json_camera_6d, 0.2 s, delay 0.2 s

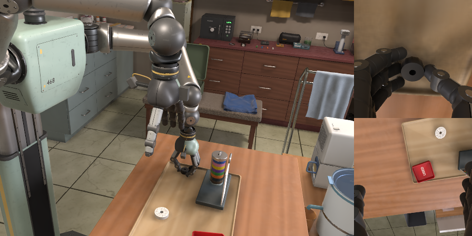R -35 39 765, -6 89 44, 35 -40 85, 126, tips 0 -75 145, 23 74 147, 0 74 147, -23 74 147. L 31 203 1259, -6 90 44, -96 -16 21, 27, tips 0 23 145, 23 -17 146, 0 -22 147, -23 -18 146. Base. Camera 760, 6 -90 -44
{"right": {"position": [-0.035, 0.039, 0.765], "rotation": [-0.936, -0.204, 0.287, 0.347, -0.397, 0.850], "gripper": 0.126, "thumb": [0.000, -0.075, 0.145], "index": [0.023, 0.074, 0.147], "middle": [0.000, 0.074, 0.147], "ring": [-0.023, 0.074, 0.147]}, "left": {"position": [0.031, 0.203, 1.259], "rotation": [-0.257, 0.413, -0.874, -0.965, -0.162, 0.208], "gripper": 0.027, "thumb": [0.000, 0.023, 0.145], "index": [0.023, -0.017, 0.146], "middle": [0.000, -0.022, 0.147], "ring": [-0.023, -0.018, 0.146]}, "base": [0.000, 0.000, 0.000]}

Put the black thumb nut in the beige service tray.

{"right": {"position": [-0.034, 0.040, 0.766], "rotation": [-0.936, -0.204, 0.287, 0.347, -0.397, 0.850], "gripper": 0.126, "thumb": [0.000, -0.075, 0.145], "index": [0.023, 0.074, 0.147], "middle": [0.000, 0.074, 0.147], "ring": [-0.023, 0.074, 0.147]}, "left": {"position": [0.031, 0.206, 1.260], "rotation": [-0.257, 0.413, -0.874, -0.965, -0.164, 0.206], "gripper": 0.029, "thumb": [0.000, 0.024, 0.145], "index": [0.023, -0.017, 0.146], "middle": [0.000, -0.023, 0.147], "ring": [-0.023, -0.019, 0.146]}, "base": [0.000, 0.000, 0.000]}
